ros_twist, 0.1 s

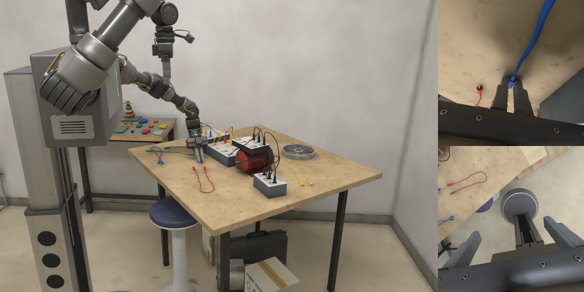R 312 55 524, 0 0 -100, 0 -100 0, 110. L 444 544 17, 16 -56 -82, 96 27 0, 10. Base. Camera 366 -1183 709, 10 94 -34, 99 -10 0

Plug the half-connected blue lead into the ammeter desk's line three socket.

right_twist: {linear: {x: 0.000, y: 0.000, z: 0.000}, angular: {x: 0.00, y: 0.00, z: 0.00}}
right_gripper: {position: 0.110}
left_twist: {linear: {x: 0.001, y: 0.001, z: 0.027}, angular: {x: 0.00, y: 0.00, z: 0.00}}
left_gripper: {position: 0.000}
cmd_vel: {linear: {x: 0.000, y: 0.000}, angular: {z: 0.00}}
